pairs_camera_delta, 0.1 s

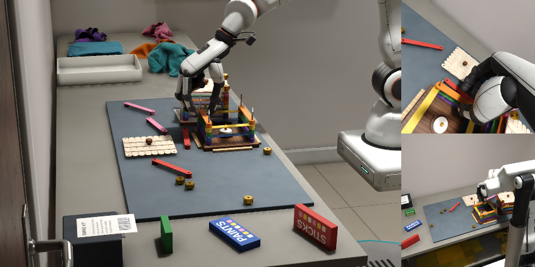R 6 -72 1877, 6 93 36, -97 13 -19, 27, tips 21 42 177, 34 91 178, 9 90 178, -15 58 85, -31 57 78. Base. Camera 711, 0 -93 -36

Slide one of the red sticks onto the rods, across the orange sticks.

position x=-10 y=-11 z=-28 rotation rx=-0.3 ry=-3.8 rz=-1.0 grip=+1 thumb thumb_x=+1 thumb_y=+0 thumb_z=+0 index index_x=+0 index_y=+0 index_z=+0 middle middle_x=+0 middle_y=+0 middle_z=+0 ring ring_x=+0 ring_y=-1 ring_z=+4 little little_x=+1 little_y=-2 little_z=+5 | base forward=+0 left=+0 turn_left=+0.0
